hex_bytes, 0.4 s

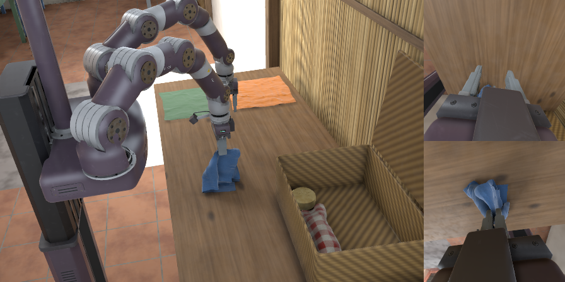R -30 864 1268, 0 100 0, 18 0 -98, 9. L -5 852 1543, -1 100 -1, 100 1 -1, 54. Base. Camera 1011, -4 54 84, 100 8 0

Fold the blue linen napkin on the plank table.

684805957800800800F1B8008008008008008006BB800800800
